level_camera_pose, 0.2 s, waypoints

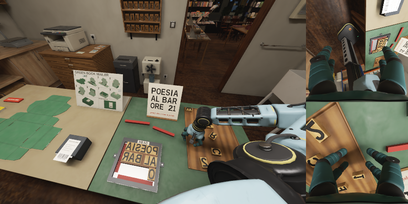R 226 582 278, 0 100 -1, -83 0 56, 43, tips 18 -30 131, 19 29 131, -19 29 131, -19 -30 131. L -474 304 -88, 36 92 16, 28 -27 92, 112, tips 19 66 131, 19 -66 131, -19 -66 131, -19 66 131. Base. Camera 654, 0 70 72, 100 0 0
R556646319500600499417500556043t500500500i500500500m500500500r500500500 L382576228536592516528473592112t500500500i500500500m500500500r500500500 B500500500

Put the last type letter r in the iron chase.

R577646326500600500425500566043 L381576228536592516529473592112 B500499500
